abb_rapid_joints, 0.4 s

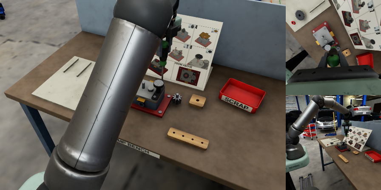R joints 16 38 31 76 -19 71 131, 638 30 250, 0 0 -100, 90 -43 0, 33. Torso joints 587. Camera -47 -217 741, 64 31 -70, 43 -90 -1
MoveAbsJ [16.2,37.9,30.9,76.2,-19.4,70.8,131.3], vmax, fine, tool0;
g_MoveTo 32.5;
Set_torso [586.9];

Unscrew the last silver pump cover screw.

MoveAbsJ [13.6,37.6,26.6,76.6,-16.8,69.4,145.7], vmax, fine, tool0;
g_MoveTo 0.0;
